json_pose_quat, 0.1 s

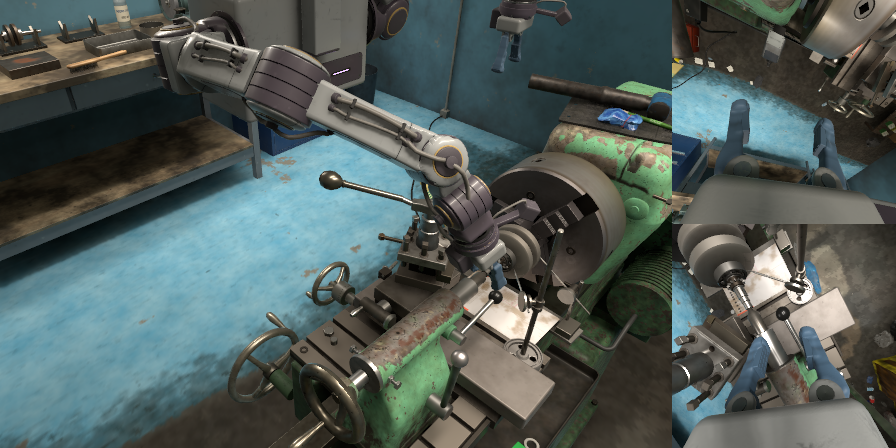R 504 -10 1125, 12 44 -89, 97 -25 1, 34. L 265 366 1314, 0 0 -100, 15 -99 0, 72. Base. Camera 765 -587 1654, -58 55 -60, 68 73 1
{"right": {"position": [0.504, -0.010, 1.125], "rotation": [0.140, -0.768, -0.596, -0.189], "gripper": 0.034}, "left": {"position": [0.265, 0.366, 1.314], "rotation": [0.001, 0.997, 0.073, 0.001], "gripper": 0.072}, "base": [0.000, 0.000, 0.000]}

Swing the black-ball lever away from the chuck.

{"right": {"position": [0.509, 0.008, 1.094], "rotation": [0.153, -0.772, -0.582, -0.205]}}
